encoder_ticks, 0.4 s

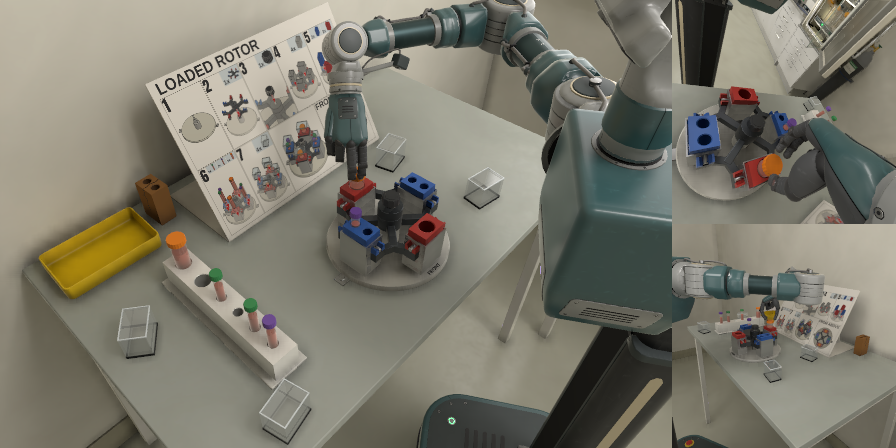R joints 85 73 -84 106 124 -80 -75, 415 -235 937, -1 0 -100, -25 97 1, 32, tips 16 21 124, 24 68 125, 7 67 126, -10 43 56, -22 42 51. Torso joints 637. Base. Camera 263 551 1583, 17 -69 -71, -97 -23 -1
3012,2883,1087,3258,3463,1136,1200,32,16,21,124,24,68,125,7,67,126,-10,43,56,-22,42,51,637,0,0,2048

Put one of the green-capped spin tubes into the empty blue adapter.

3070,2742,1050,3211,3449,1198,1321,37,15,21,124,24,72,125,7,72,126,-10,41,62,-21,40,56,635,0,0,2048
